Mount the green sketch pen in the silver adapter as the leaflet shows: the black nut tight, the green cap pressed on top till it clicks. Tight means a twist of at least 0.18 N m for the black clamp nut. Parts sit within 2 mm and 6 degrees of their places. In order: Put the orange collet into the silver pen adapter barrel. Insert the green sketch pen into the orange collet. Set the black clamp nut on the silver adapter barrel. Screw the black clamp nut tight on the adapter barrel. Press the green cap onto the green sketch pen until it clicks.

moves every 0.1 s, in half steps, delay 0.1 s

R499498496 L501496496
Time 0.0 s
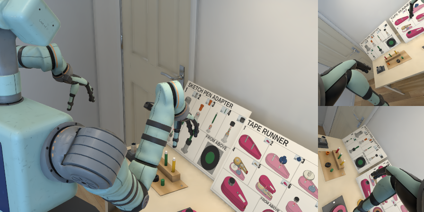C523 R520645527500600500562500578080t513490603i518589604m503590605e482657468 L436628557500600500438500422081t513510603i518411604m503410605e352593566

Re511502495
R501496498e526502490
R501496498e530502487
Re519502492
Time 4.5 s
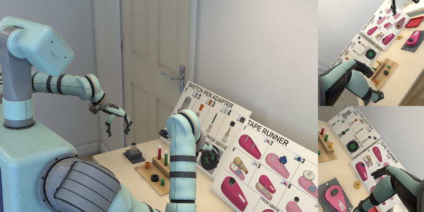C523 R533660507500600500575500566080t513490603i518589604m503590605e510670442 L466660567499600499406499467044t513490605i518433606m503433605e372616577

L536558549501538498500t501485498i500508499m500504499
L536558549502536500500t500499500i500503500m500503500
L538556549502536500500t500496499i500505499m500503499
L538558547501538498500t499503500i500499500m500501500
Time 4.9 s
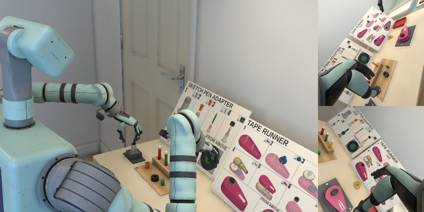C523 R533660507500600500575500566080t513490603i518589604m503590605e510670442 L474674578499600500400499495029t513481604i518440605m503438605e377626577

L538558547501538498500i500499500
L538556549502538500500
L539556551502536500500
L536556547502536500500
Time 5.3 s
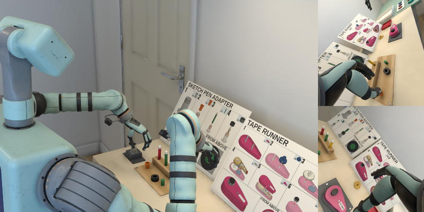C523 R533660507500600500575500566080t513490603i518589604m503590605e510670442 L483687589500600499403500523031t512482604i518439605m503438605e389637576

L531552538502532500500
L525546529502524500500
L514538515502512500500
L505530505
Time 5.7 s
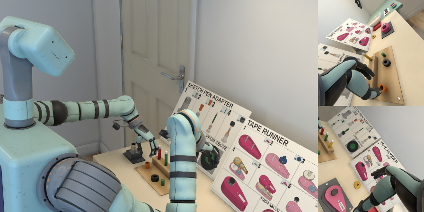C523 R533660507500600500575500566080t513490603i518589604m503590605e510670442 L489699597500600499410500543031t512482604i518439605m503438605e408643571

L500516502
hold
L500496498502500500500
hold
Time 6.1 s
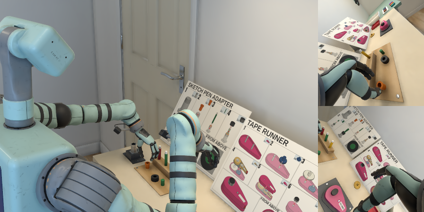C523 R533660507500600500575500566080t513490603i518589604m503590605e510671442 L489702598500600500410500543031t512482604i518439605m503438605e412644569

hold
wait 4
L499492494
hold
hold
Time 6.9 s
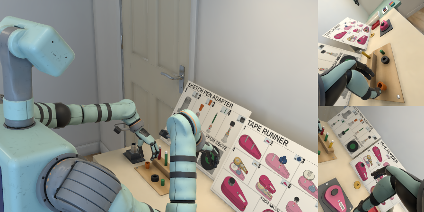C523 R533660507500600500575500566080t513490603i518589604m503590605e510670442 L490702598500600500410500543031t512482604i518439605m503438605e411644569

L499512496
L499526494
L499528496
L499524496
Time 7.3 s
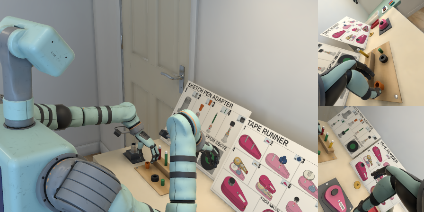C523 R533660507500600500575500566080t513490603i518589604m503590605e510670442 L489706598500600500410500543031t512482604i518439605m503438605e412646568

L497512497
L497502497
hold
Lt500498500i500502500m500502500
Lt500496500i500505500m500504500
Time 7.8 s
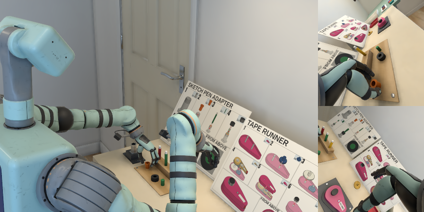C523 R533660507500600500575500566080t513490603i518589604m503590605e510670442 L489709598500600500410500543031t512482604i518439605m503438605e414647567

Lm500504500
Lt500497500i500505500m500504500
L499496496t500497500i500505500m500504500
Li500505500m500504500
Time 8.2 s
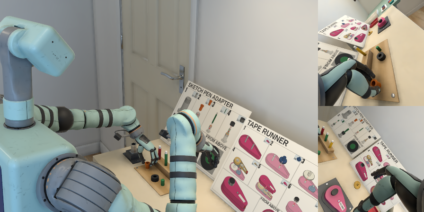C523 R533660507500600500575500566080t513490603i518589604m503590605e510670442 L489709598500600500410500543022t512479604i518445605m504443605e414647567

Lt500497500i500505500m500504500
Lt500497500i500505500m500504500
Lt500499500i500505500m500504500
Li500501499m500500499
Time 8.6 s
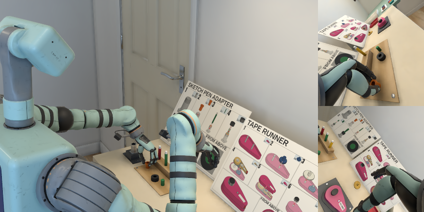C523 R533660507500600500575500566080t513490603i518589604m503590605e510670442 L490709598500600500410500543016t513477604i518450606m504447605e414647567

Lt501494498i500503498m500500499
Lt501489497i500504498m500501499
Lt501490498
Lt501493498m500503499
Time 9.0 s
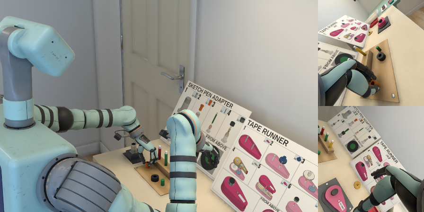C523 R533660507500600500575500566080t513490603i518589604m503590605e510670442 L489709598500600500410500543012t513474603i518452605m503447605e414647567

Lt500494499i499504499m500505499
hold
Lt500493498i499505498
L500494498t500491498m501505498
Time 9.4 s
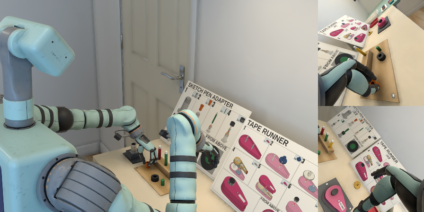C523 R533660507500600500575500566080t513490603i518589604m503590605e510670442 L489709598500600500410500543012t513474604i518452605m503447605e414647567

L499482496500498500500i500505499
L495468497500494500500i500504499m501506498
L481458505500486500500t500490497m500506498
L463452511500476500500
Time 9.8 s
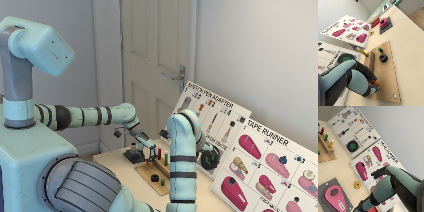C523 R533660507500600500575500566080t513490603i518589604m503590605e510671442 L489705598500600500408500540011t513474604i518453605m504447605e411646568

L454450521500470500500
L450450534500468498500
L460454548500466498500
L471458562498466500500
